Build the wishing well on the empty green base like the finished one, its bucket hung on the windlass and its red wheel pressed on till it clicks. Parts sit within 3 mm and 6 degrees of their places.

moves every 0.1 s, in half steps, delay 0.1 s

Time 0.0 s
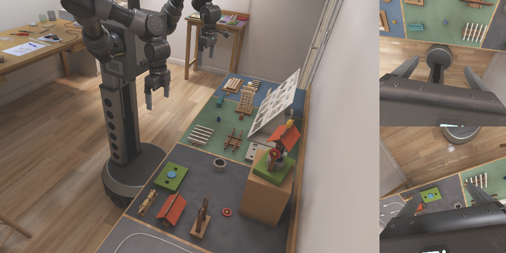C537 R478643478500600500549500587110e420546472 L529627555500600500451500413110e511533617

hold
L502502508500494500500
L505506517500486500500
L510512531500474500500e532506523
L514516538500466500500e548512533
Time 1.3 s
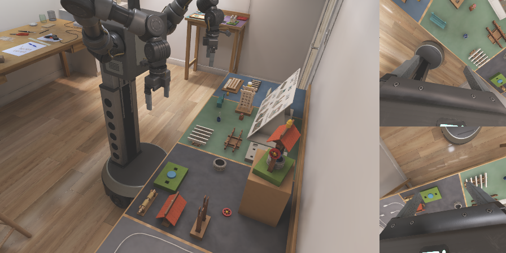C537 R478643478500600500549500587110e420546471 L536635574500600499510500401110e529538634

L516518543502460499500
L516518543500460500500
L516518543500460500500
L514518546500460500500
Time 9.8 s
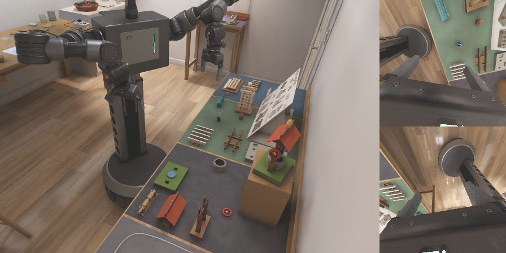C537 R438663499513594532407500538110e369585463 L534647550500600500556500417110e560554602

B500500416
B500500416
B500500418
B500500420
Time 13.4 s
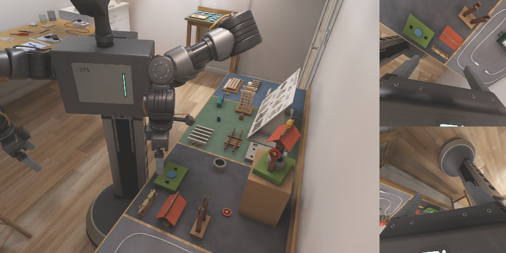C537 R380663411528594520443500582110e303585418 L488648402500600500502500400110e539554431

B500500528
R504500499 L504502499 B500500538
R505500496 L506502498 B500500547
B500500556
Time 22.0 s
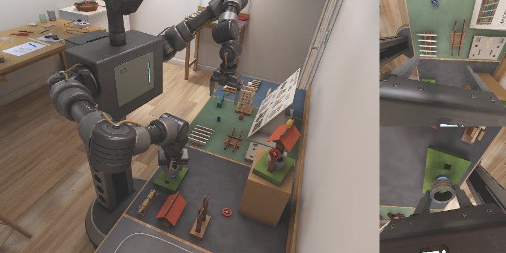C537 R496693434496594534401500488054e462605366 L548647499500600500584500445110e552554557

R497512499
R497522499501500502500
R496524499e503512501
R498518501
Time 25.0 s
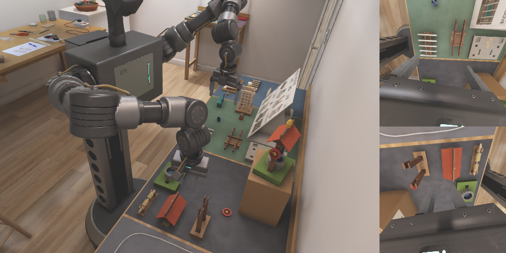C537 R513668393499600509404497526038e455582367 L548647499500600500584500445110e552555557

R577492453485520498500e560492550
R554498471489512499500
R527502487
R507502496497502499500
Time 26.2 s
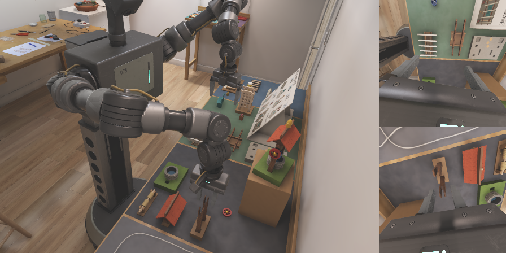C537 R526679385500600500408500538038e469588375 L548647499500600500584500445110e552555557

R499514503
R501504502
hold
R500500500499500498469
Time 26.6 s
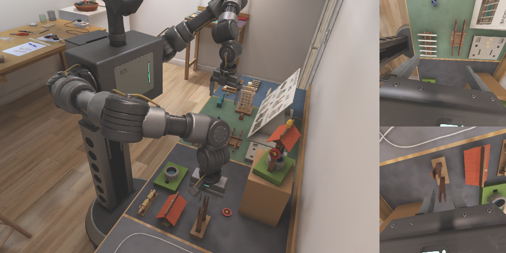C537 R526681385500600500408500538038e469590375 L548647499500600500584500445110e552555557

hold
R500500500500500500500
R500498500
hold
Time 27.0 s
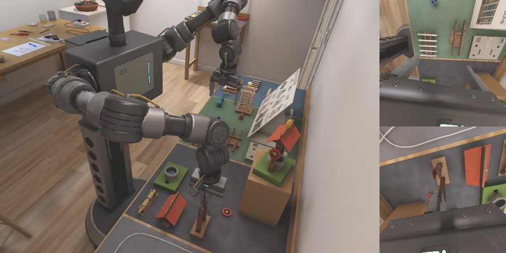C537 R526681385500600500408500538013e469590375 L548647499500600500584500445110e552555557

hold
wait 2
R500482500
R498462501
R497438505
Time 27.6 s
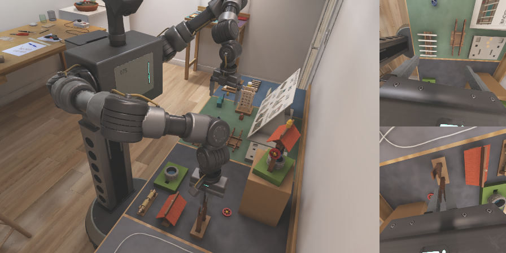C537 R526680385500600500408500538013e469590375 L548647499500600500584500445110e552555557

R489426512
R475420529e473432508
R460426546e465424509
R446440563e463438503
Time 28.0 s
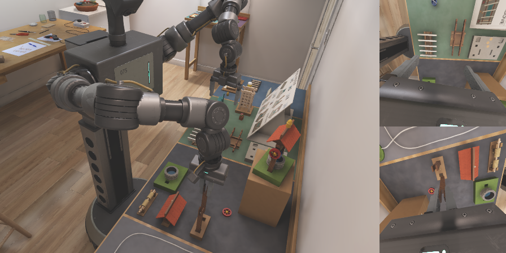C537 R523665389501600499408501538013e463576376 L548647499500600500584500445110e552555557

R437462572e464464492
R430480578e470478491
R428494579e479486494
R429502581e488490495
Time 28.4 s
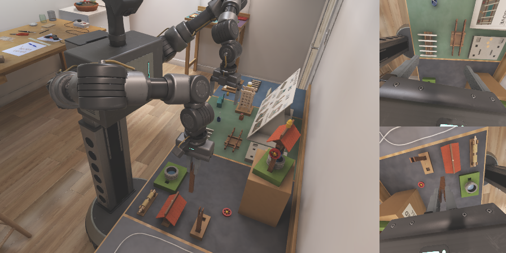C537 R512658401501600499408501538013e458571375 L548647499500600500584500445110e552555557

R429508583e498494501
R431520580e508502504
R435534575e519512509
R454544554503502501500e525522507
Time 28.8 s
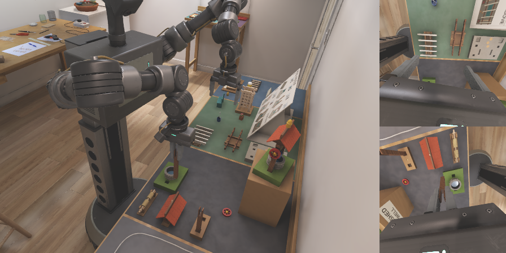C537 R498659417501600499408501538013e457569375 L548647499500600500584500445110e552555557

R475546533
R490534514
hold
hold
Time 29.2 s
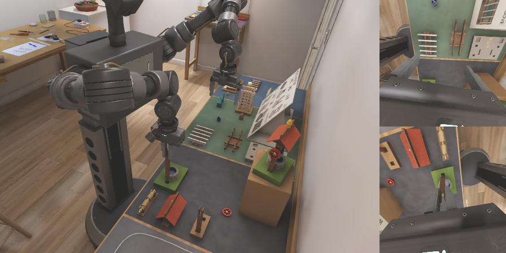C537 R491668425500600500408500539013e462574376 L548647499500600500584500445110e552555557

hold
R498520501
R498538501
R497546499498498501500
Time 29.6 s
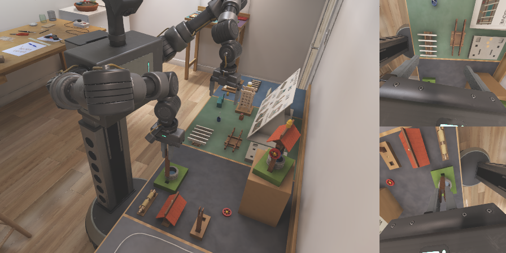C537 R491669425500600500408500539013e462575376 L548647499500600500584500445110e552555557

R499540498
R500532500
R499524503
R498522501
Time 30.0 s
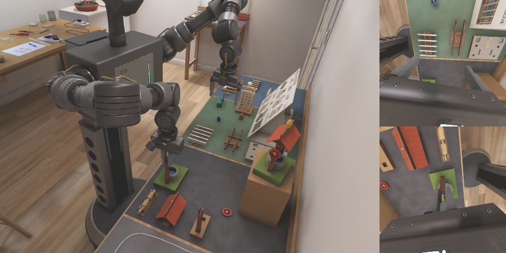C537 R491677424500600499408500539013e466581376 L548647499500600500584500445110e552555557

R498524501
R500518500
hold
hold
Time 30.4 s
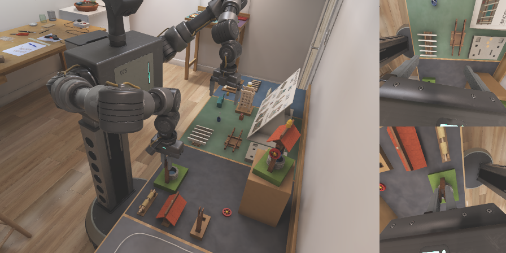C537 R491681425500600499408501539013e468585376 L548647499500600500584500445110e552555557

hold
R498500501500500500521
hold
hold
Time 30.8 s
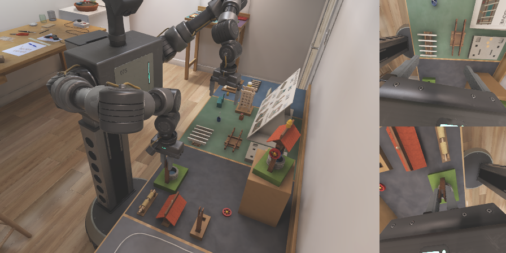C537 R491681425500600499408501539023e468585376 L548647499500600500584500445110e552555557

hold
R500498500
R499490498502500499500
R499476498
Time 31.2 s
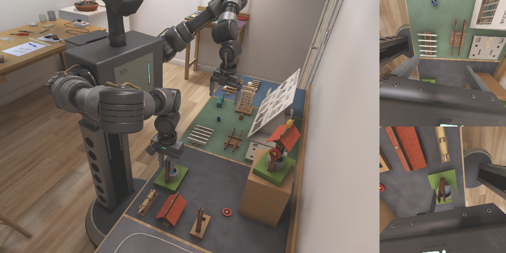C537 R491681425500600499408500539034e467585376 L548647499500600500584500445110e552555557

R499454498
R498438494500502500504e471446503
R495440470
R489456438500500500500
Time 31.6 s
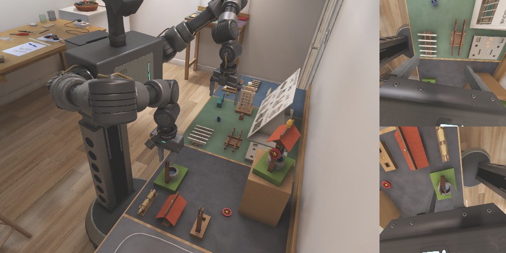C537 R491672423500600500408500539035e464579375 L548647499500600500584500445110e552555557

R487476410
R490488394
R500496391
R515496393e446508467
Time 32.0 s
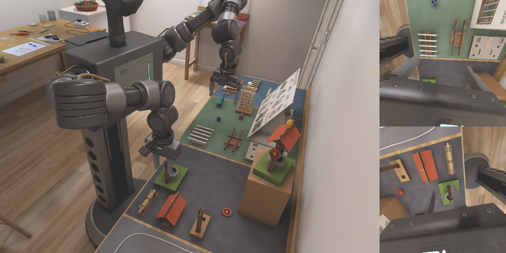C537 R489667403500600500408500539038e446577364 L548647498500600500584500445110e552555558

R536496401e472504484
R555494407
R574498420
R587498431
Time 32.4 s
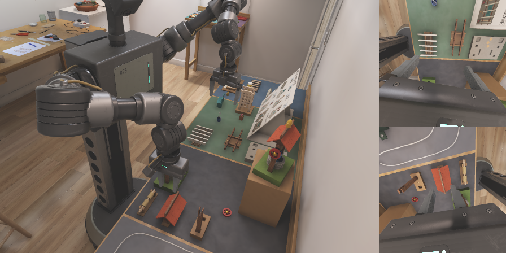C537 R496666386500600501408500539038e443578362 L548647499500600500584500445110e552555557

R596500445
R599500454
R586500467e570506543
R570500476e558506538
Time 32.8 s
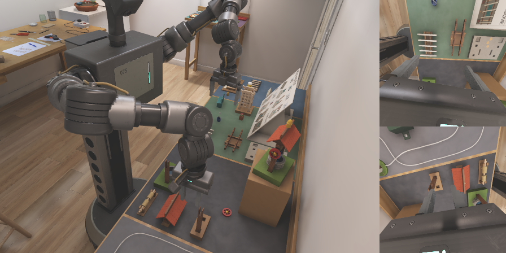C537 R516666374500600501408500539038e457580369 L548647499500600500584500445110e552555557

R540500487e535502525
R515500495
hold
hold
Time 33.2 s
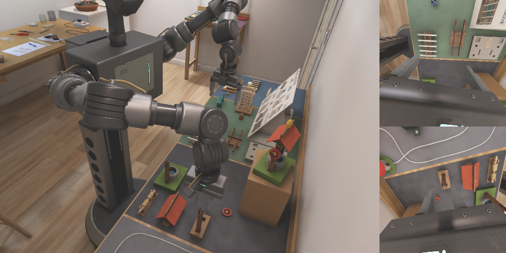C537 R522666372500600500408500539038e462581372 L548647499500600500584500445110e552555557

hold
hold
hold
R501500502
